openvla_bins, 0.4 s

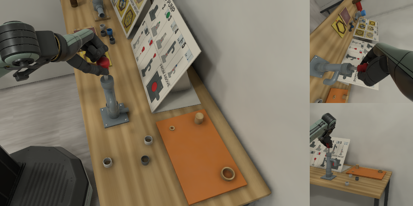R -148 -101 725, 61 47 64, -2 -80 60, 5, tips 16 44 145, 20 81 149, 8 54 76, -13 51 67. Base. Camera 745, 0 -63 -78

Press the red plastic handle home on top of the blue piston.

119 122 119 128 128 128 6 127 123 130 127 134 129 128 128 128 128 128 128 128 128 128
